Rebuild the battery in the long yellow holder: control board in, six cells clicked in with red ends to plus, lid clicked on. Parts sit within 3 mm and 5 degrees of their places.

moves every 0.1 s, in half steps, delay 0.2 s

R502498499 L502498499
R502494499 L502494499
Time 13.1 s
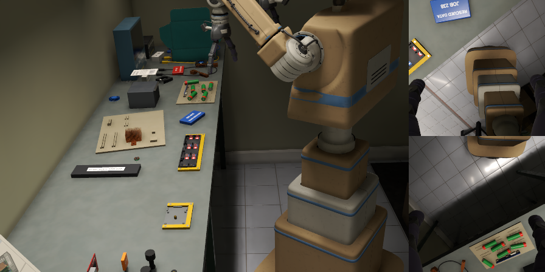C527 R550614693500600500438500422126t500426646i500574647e607540695 L504626639500600500562500578126t500575646i500426647e508547584

R503484498e491498508 L503484498e498492504
R502470496e486490515 L502470496e498478504
R501460497e485480513 L501460497e498468504
R502450499e486472507 L502450499e501462504
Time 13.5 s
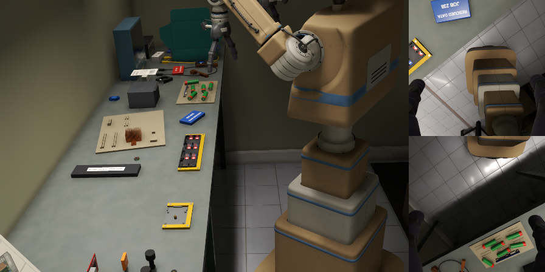C527 R550612693500600500438500422126t500426646i500574647e607540696 L504624640500600500562500579126t500575646i500426647e508547584

R503444498e488466504 L503442498e505456504
R503450498e489466502 L503448498e503458505
R503452498e492464498 L503454498e502462506
R501456497e493462497 L501458497e501464504
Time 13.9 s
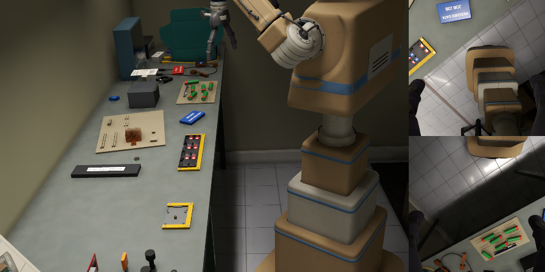C527 R550602693500600500438500422126t500426646i500574647e605533698 L504613639500600500562500579126t500575646i500426647e508538584

R501460497e493462497 L501458497e501464504
R503460498e494462499 L501458497e501464504
R503456498e496462498 L503458498e501464504
R503456498e496460498 L503458498e501464504
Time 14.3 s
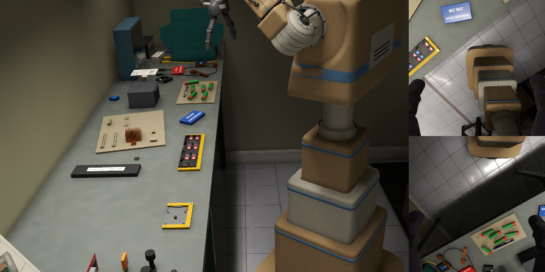C527 R550593693500600500438500422126t500426646i500574647e604525698 L503604639500600500562500579126t500575646i500426647e508529584

R502458496e495460496 L503458498e499464506
R501456497e496460498 L502456499e499462506
R502456499e496460498 L501456497e499462506
R503458498e496462498 L502456496e499464506
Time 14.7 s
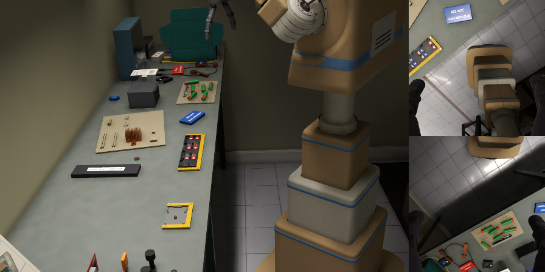C527 R550584693500600500438500422126t500426646i500574647e604516697 L504595640500600500562500578126t500575646i500426647e508521584

R503464498e497464502 L503464498e496468505
R503474498e495472506 L503474498e492476506
Re493488505 Le492492506
hold
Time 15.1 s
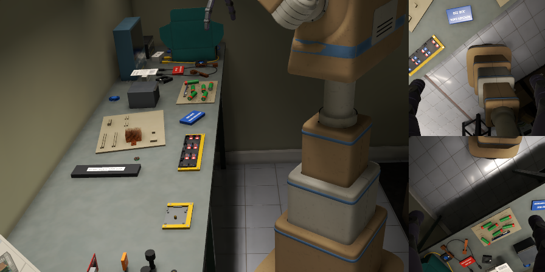C527 R550576693500600500438500422126t500426646i500574647e604507698 L504587640500600500562500579126t500575646i500426647e508513584

hold
hold
hold
R518510509500506500500t500505500i500494500e515500511 L500498471e493490476
R537526523500512500500t500512500i500488500e538498527 L498498441e488476443
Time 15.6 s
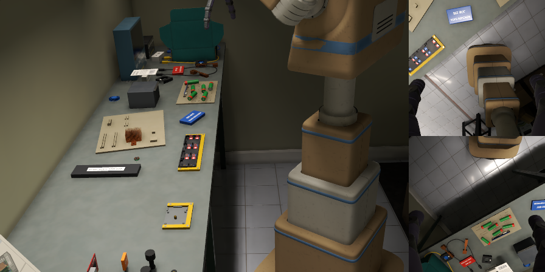C527 R550575693500600500438500422126t500426646i500574647e604506699 L504587639500600500562500578126t500575646i500426647e507512585

R559540537501522502500t500511500i500489500e560500541 L499498406e476476412
R579552548501536502500t500509499i500490499e570512556 L498498380e473478387
R589562555500548500500t500507500i500489500e573530567 L496498367e478486377
R594568562500560500500t500506500i500489500e574544568 L496500360e483498369
